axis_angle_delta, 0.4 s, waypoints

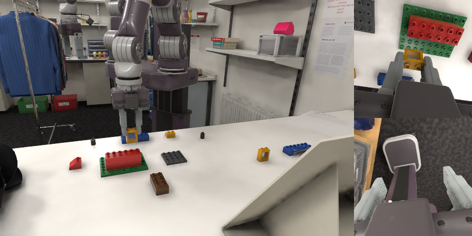R 306 -171 269, 0 0 -100, 0 -100 0, 94. L 428 351 96, 0 0 -100, 86 -51 0, 31. Base. Camera 827 844 364, -73 -59 -34, -64 77 3

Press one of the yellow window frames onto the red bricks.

right position: 0.0 0.0 0.0; rotation: 0.53 -0.85 0.01 0.1
left position: 0.0 0.0 -2.6; gripper: 2.1
base: 0.0 0.0 0.0
